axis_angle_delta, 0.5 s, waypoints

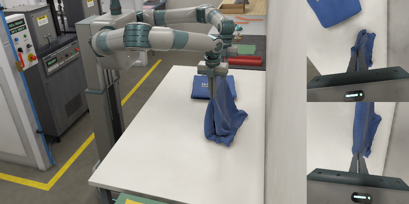R 636 -254 1060, 2 11 -99, 100 -10 1, 4. L 657 -39 1060, -1 -10 -100, 100 -9 0, 7. Base. Camera 795 -1426 1687, -32 81 -49, 94 33 -7

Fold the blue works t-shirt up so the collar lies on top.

right position: -6.9 0.7 -5.6; rotation: 0.40 0.77 0.50 0.3; gripper: 0.0
left position: -7.0 0.7 -5.6; rotation: -0.15 0.99 0.01 0.4; gripper: 0.7
base: 0.0 0.0 0.0
